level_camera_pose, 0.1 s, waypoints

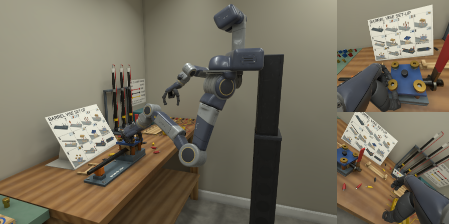R 16 225 1398, 0 100 1, -93 0 37, 69, tips 15 5 125, 24 89 126, 6 89 126, -10 40 66, -21 39 59. L -198 386 1128, -2 91 41, 100 0 5, 18, tips 17 -23 107, 17 -69 108, 6 -44 75, -10 -40 66, -22 -39 60. Base. Camera 501, 0 20 98, 100 2 0
R504556600500600501407500537069t500500500i500500500m500500500r500500500l500500500 L450596532498591541600500505018t500500500i500500500m500500500r500500500l500500500 B500500500

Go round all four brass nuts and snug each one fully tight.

R504556600500600502407500537069t500499500m501500500 L450597532498592540600500505016t500498499i500504498l499500500
